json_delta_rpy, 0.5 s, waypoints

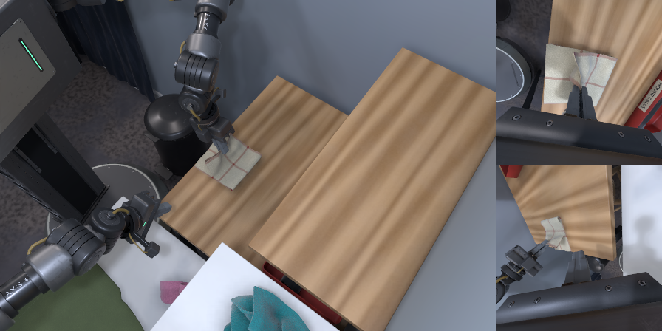R 483 -33 909, 13 66 -74, -14 -73 -67, 0. L 515 202 861, 28 -5 -96, 95 -15 29, 3. Base. Camera 858 -269 1842, -23 41 -88, 90 44 -3

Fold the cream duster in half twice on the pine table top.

{"right": {"position": {"x": 0.0, "y": -0.1, "z": 0.0}}, "left": {"position": {"x": -4.3, "y": 5.4, "z": 0.6}, "rotation": {"roll": 0.0, "pitch": 0.1, "yaw": 0.0}, "grip": 0.03}, "base": {"forward": -0.1, "left": 0.0, "turn_left": 0.0}}
